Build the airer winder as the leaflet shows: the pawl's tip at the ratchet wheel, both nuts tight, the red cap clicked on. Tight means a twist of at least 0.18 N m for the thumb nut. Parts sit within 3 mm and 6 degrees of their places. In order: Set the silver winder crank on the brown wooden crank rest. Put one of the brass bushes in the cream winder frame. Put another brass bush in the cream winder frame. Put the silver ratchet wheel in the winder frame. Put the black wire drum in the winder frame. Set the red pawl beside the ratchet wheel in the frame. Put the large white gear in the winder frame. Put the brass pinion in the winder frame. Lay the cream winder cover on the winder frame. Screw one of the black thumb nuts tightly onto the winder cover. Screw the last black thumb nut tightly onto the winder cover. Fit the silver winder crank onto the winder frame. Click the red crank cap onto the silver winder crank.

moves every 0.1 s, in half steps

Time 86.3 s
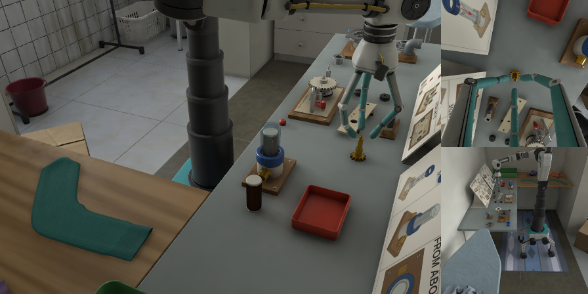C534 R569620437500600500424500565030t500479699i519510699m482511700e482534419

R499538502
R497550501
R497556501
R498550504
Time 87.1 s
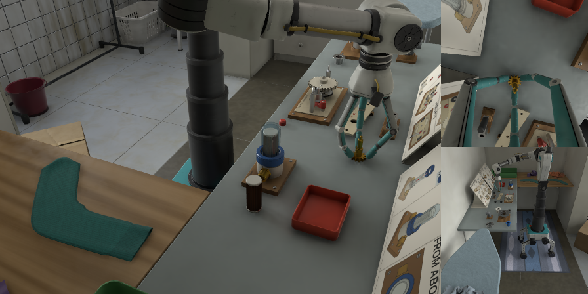C534 R569633437500600500424500565030t500479699i519510700m482511700e484539420

hold
hold
Rt500503500i497499500m503498500
Rt500508500i493496500m508495500
Rt500502499i497498499m503498499
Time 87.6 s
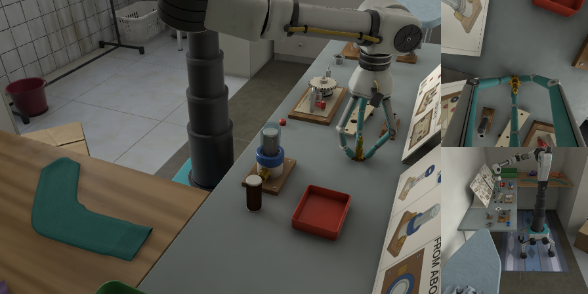C534 R569633437500600500424500564019t500484699i514508700m486508700e484539421

Rt500507498i490494497m510494497
Rt500504500i497498500m504498500
Rt500502501
Rt500499500i498500500m503499499
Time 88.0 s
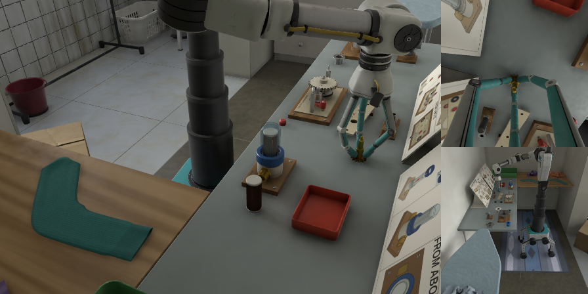C534 R569633437500600500424500564014t500486699i512506699m489506700e484539421

Rt500506497i489495496m511494495
Rt500513495i483491492m518490492
Rt500514495i481490492m519490492
R498496504i482490492m518490492
